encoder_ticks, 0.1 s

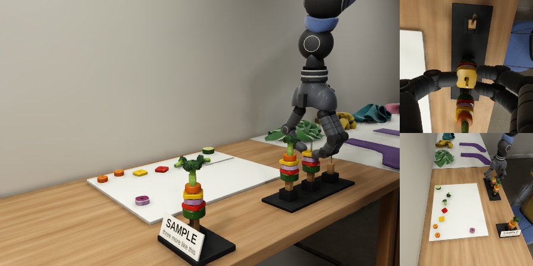R joints 126 44 -122 140 -68 10 20, 518 -217 99, 2 -1 -100, -94 33 -2, 26, tips 0 -25 158, 15 24 159, -15 24 160. Torso joints 626. Camera 291 642 349, 52 -82 -21, -85 -53 -4
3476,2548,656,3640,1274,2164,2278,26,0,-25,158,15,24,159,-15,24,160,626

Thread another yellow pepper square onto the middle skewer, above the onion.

3475,2549,654,3641,1275,2159,2278,12,0,-25,157,15,23,159,-15,23,160,627
